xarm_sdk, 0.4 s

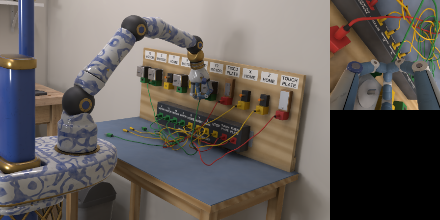R 676 -15 221, 31 -1 -95, -45 88 -16, 0, tips 0 -2 134, 7 6 132, -5 9 134. Base. Camera -688 -1252 582, 66 72 -23, 74 -67 7
arm.set_servo_cartesian([675.5, -15.4, 221.3, -170.7, 15.6, -150.5])
arm.set_gripper_position(0)
arm.move_thumb(0.0, -2.1, 133.5)
arm.move_index(6.6, 6.4, 131.8)
arm.move_middle(-4.6, 8.9, 134.2)
base.move(0.0, 0.0, 0.0)

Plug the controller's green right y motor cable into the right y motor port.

arm.set_servo_cartesian([671.2, -15.2, 220.2, -170.7, 15.5, -150.5])
arm.set_gripper_position(200)
arm.move_thumb(0.0, 21.2, 108.2)
arm.move_index(-19.3, -11.2, 98.5)
arm.move_middle(26.5, -15.2, 92.4)
base.move(0.2, 0.0, 0.0)
